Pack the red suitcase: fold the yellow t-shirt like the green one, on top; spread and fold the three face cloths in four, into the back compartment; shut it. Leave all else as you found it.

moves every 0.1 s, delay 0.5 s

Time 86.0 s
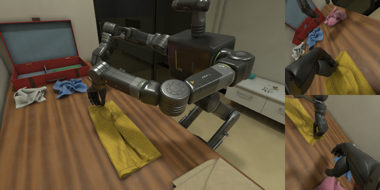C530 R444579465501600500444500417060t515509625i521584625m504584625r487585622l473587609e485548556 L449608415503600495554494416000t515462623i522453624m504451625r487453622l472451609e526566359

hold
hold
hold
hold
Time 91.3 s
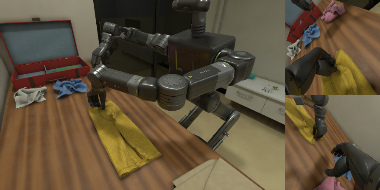C530 R444579465501600500444500417060t515509625i521584625m504584625r487585622l473587609e485548556 L449613414507599490554488417001t515465625i521449626m504450626r487452622l472451609e524562361

L505479492505500502500e507493488
L505481493504500502500
L504486494503500502500
L503491497
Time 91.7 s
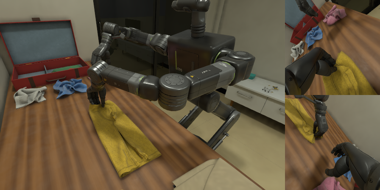C530 R444579465501600500444500417060t515509625i521584625m504584625r487585622l473587609e485548556 L449607414505600492554491416000t515465625i521449626m503450626r487453622l472451609e526560358

hold
hold
hold
hold
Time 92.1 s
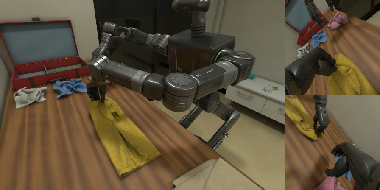C530 R444579465501600500444500417060t515509625i521584625m504584625r487585622l473587609e485548556 L450600412502600498554497416000t515464625i521448626m503450626r487453622l472451609e528557353

L502499499
L502500499
hold
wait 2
L504492496502500501500
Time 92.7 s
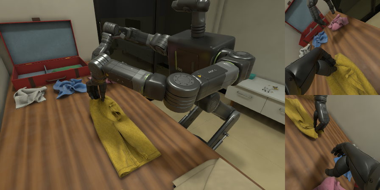C530 R444579465501600500444500417060t515509625i521584625m504584625r487585622l473587609e485548556 L451597411500600499554499416000t515464625i521448626m503450626r487453622l472451609e529557352

L506485491504500503500
L510478484507500504500
L513475480508500505500
L515474477509500505500
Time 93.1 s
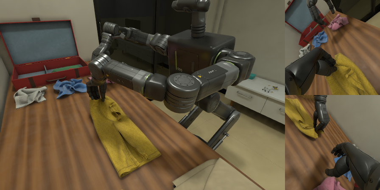C530 R444579465501600500444500417060t515509625i521584625m504584625r487585622l473587609e485548556 L451597410500600499554499416000t515464625i521448626m503450626r487453622l472451609e529557352

L517474475509500506500
L518478473509500506500e526505476
L519481472509500506500e528506477
L519483471509500506500e528509479
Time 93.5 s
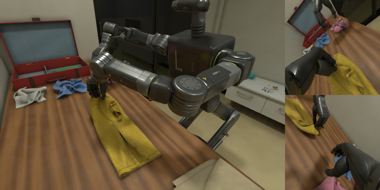C530 R444579465501600500444500417060t515509625i521584625m504584625r487585622l473587609e485548556 L453593408497600504554505416000t515464625i521448626m503450626r487453622l472451609e533557347

L519485470509500505500e528512481
L520488469509500505500e528514483
L520490469509500506500e529514485
L521493468510500506500e530516486
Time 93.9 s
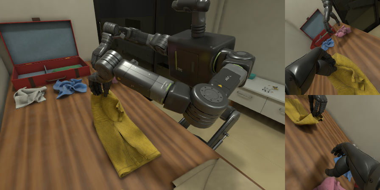C530 R444579465501600500444500417060t515509625i521584625m504584625r487585622l473587609e485548556 L459582397488598517553521418000t515464625i521448626m503450626r487453622l472451609e542559337

L521496468510500506500e530517488
L521501467509501505500e529518490
L521504468509501505500e528517493
L521507468509500505500
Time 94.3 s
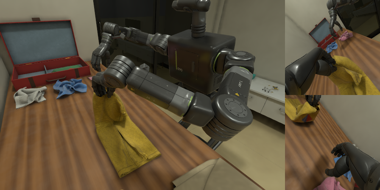C530 R444579465501600500444500417060t515509625i521584625m504584625r487585622l473587609e485548556 L466577386481594529551535421000t515464625i521448626m503450626r487453622l472451609e554563329

L520508469508500506500
L516509475506500505500
L511507483505500503500
L506504492
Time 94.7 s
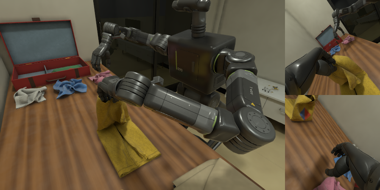C530 R444579465501600500444500417060t515509625i521584625m504584625r487585622l473587609e485548556 L473576375474588540548547426000t515464625i521448626m503450626r487453622l472451609e566570324

hold
hold
hold
L501499500
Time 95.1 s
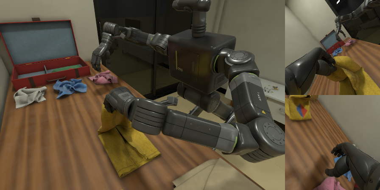C530 R445579465501600500444500417060t515509625i521584625m504584625r487585622l473587609e485548556 L480579364468581549544558432000t515464625i521448626m503450626r487453622l472451609e576577323

hold
hold
hold
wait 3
L504501495
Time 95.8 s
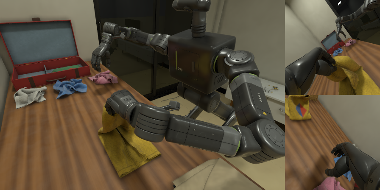C530 R444579465501600500444500417060t515509625i521584625m504584625r487585622l473587609e485548556 L481580362467580551543560433000t515464625i521448626m503450626r487453622l472451609e578578323

L507504490501500501500
L511508483502500501500
L514511480503500502500
L515514479503500502500
L514515480503500502500e513505499
L513517481
L512518482501500501500
L511519484501501501500
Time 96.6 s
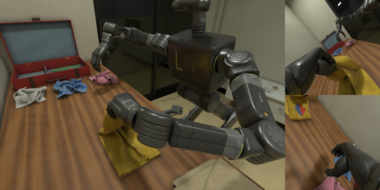C530 R444579465501600500444500417060t515509625i521584625m504584625r487585622l473587609e485548556 L483582358467579552543562434000t515464625i521448626m503450626r487453622l472451609e580579323

L510521485
L509522486
L508522488
L507518491
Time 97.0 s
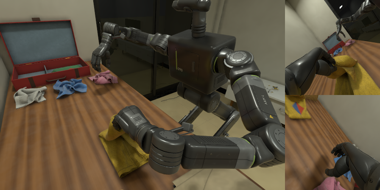C530 R444579465501600500444500417060t515509625i521584625m504584625r487585622l473587609e485548556 L487587351465576554542565436000t515464625i521448626m503450626r487453622l472451609e586582322

L505513494
L503507497
hold
hold
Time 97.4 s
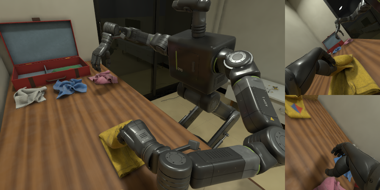C530 R444579465501600500444500417060t515509625i521584625m504584625r487585622l473587609e485548556 L491596344464575556541566437000t515464625i521448626m503450626r487453622l472451609e588585323

hold
hold
hold
L500498500
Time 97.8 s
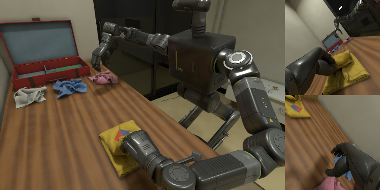C530 R444579465501600500444500417060t515509625i521584625m504584625r487585622l473587609e485548556 L493602341464575556541566437000t515464625i521448626m503450626r487453622l472451609e589587324

hold
hold
L501499501
hold
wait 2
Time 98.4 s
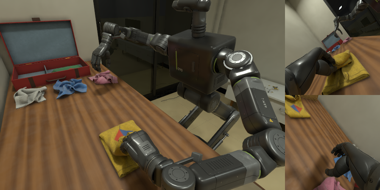C530 R444579465501600500444500417060t515509625i521584625m504584625r487585622l473587609e485548556 L493602341465575555541566437000t515464625i521448626m503450626r487453622l472451609e588587324

hold
L502502499
L502506497499500500500
L502508496499500499500
L502507497499500499500
L502504499
L502501500499500500500
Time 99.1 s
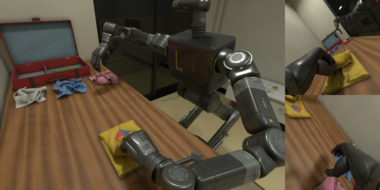C530 R444579465501600500444500417060t515509625i521584625m504584625r487585622l473587609e485548556 L493602341465575555541566437000t515464625i521448626m503450626r487453622l472451609e588587324

L501499500
hold
hold
hold
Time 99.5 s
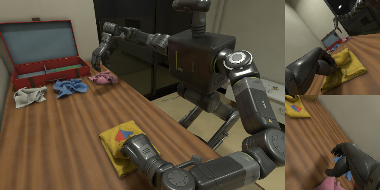C530 R444579465501600500444500417060t515509625i521584625m504584625r487585622l473587609e485548556 L494605340465576555541565436000t515464625i521448626m503450626r487453622l472451609e588587324

hold
Lt501484494i499508497m501505497r500499500l500498501
Lt501494497i499499499m501496499r500492500l499492501
Lt500507499i500488500m500485500r499482500l499482501
Lt500512500i500484500m500482499r499480500l500480500
Lt500515500i500483499m500485499r500485500l501486500
Lt500509500i500491499r501492500l501493499
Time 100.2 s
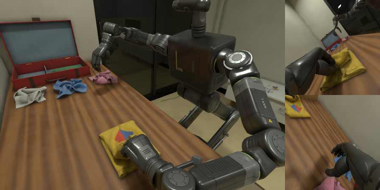C530 R444579465501600500444500417060t515509625i521584625m504584625r487585622l473587609e485548556 L494606340465577554541564435000t515464625i521448626m503450626r487453622l472451609e588587324

Lt500503500i500497500m500498500l501497499
hold
hold
Li500501500
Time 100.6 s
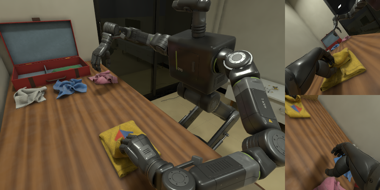C530 R444579465501600500444500417060t515509625i521584625m504584625r487585622l473587609e485548556 L494606340465577554541564435014t515467624i521439626m504438626r487438622l471436610e588587324

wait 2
L502498498
L504497495498500499500
L507495491497500498500e504490495
L509493488495500497500
L511490485493499496500
L510487486492500495500
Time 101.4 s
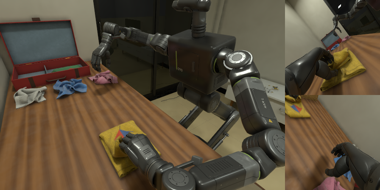C530 R444579465501600500444500417060t515509625i521584625m504584625r487585622l473587609e485548556 L494606340465577554541564435030t515476624i521431625m504431625r488430622l473428609e588587324

L510484488491500494500
L509482491490500493500
L509480493489500493500
L508479495489500493500
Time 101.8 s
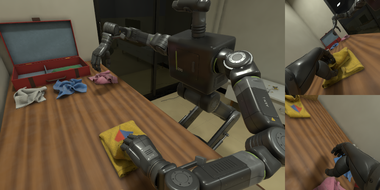C530 R444579465501600500444500417060t515509625i521584625m504584625r487585622l473587609e485548556 L496604337467579551543561433030t515476624i521431625m504431625r488430622l473428609e590584323

L506478499488499492500
L504478501488498492500
L502478505488497492500
L500479507487496491500
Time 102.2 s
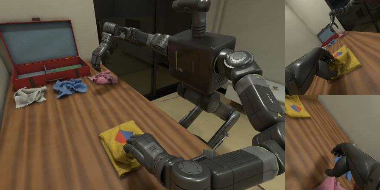C530 R444579465501600500444500417060t515509625i521584625m504584625r487585622l473587609e485548556 L500599331474587541547549427030t515476624i521431625m504431625r488430622l472428609e591578320

L499481509488496492500
L498486508491497494500
L499491506494498496500e495489499
hold
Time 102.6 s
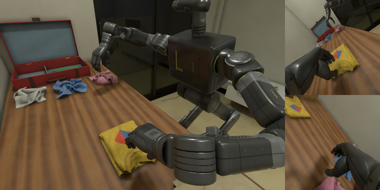C530 R445579465501600500444500417060t515509625i521584625m504584625r487585622l473587609e485548556 L502592330483595526553531421030t515476624i521431625m504431625r488430622l472428609e591571319

L501497501
L501499500
hold
hold
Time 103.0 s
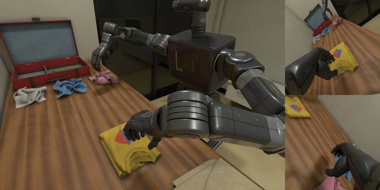C530 R444579465501600500444500417060t515509625i521584625m504584625r487585622l473587609e485548556 L502585332492599510559513420030t515476624i521431625m504431625r488430622l472428609e589565318

L504497501500497500500
L507495502500493499500
L511493503500489499500
L513491503499486499500
L515490503499484499500
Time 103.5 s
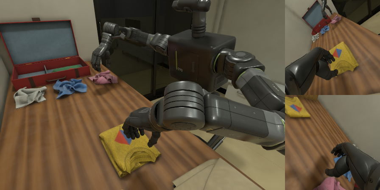C530 R444579465501600500444500417060t515509625i521584625m504584625r487585622l473587609e485548556 L502584332494600508560510420030t515476624i521431625m504431625r488430622l472428609e588563317

L515489503499483498500
L515490504499483498500
L515490504499483498500
L515490503499483498500
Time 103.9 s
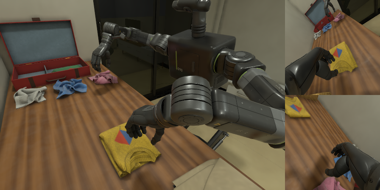C530 R444579465501600500444500417060t515509625i521584625m504584625r487585622l473587609e485548556 L504582333494600507568509427030t515476624i521431625m504431625r488430622l472428609e592563317

L515490503499484498500
L515490503499484498500
L515490504499484499500
L515490503499483499500
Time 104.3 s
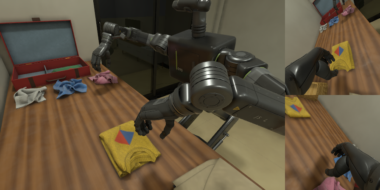C530 R445579465501600500444500417060t515509625i521584625m504584625r487585622l473587609e485548556 L510579334496600504583506445030t515476624i521431625m504431625r488430622l472428609e601560317

L514490503499484498500
L512491503499487498500
L509493502499490499500
hold
